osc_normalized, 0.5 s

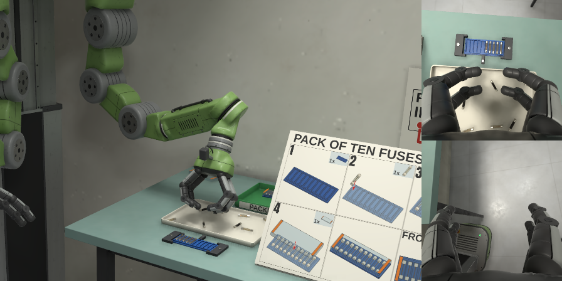R 320 -319 56, 53 20 -82, 15 -98 -13, 126, tips 18 -74 147, 18 74 147, -18 74 147, -18 -74 147. L 527 90 50, 11 -46 -88, -97 -23 0, 33, tips 18 25 131, 18 -24 131, -18 -24 131, -18 24 131. Base. Camera 1387 -953 590, -61 75 -26, 77 64 4

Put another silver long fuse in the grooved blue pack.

[-0.001, 0.002, 0.001, 0.000, 0.000, 0.000, -1.00, 0.000, 0.000, 0.000, 0.000, 0.000, 0.000, 0.000, 0.000, 0.000, 0.000, 0.000, 0.000, -0.179, 0.502, -0.080, 0.139, 0.036, 0.081, 0.48, 0.000, 0.000, 0.000, 0.000, 0.000, 0.000, 0.000, 0.000, 0.000, 0.000, 0.000, 0.000, 0.000, 0.000, 0.000]
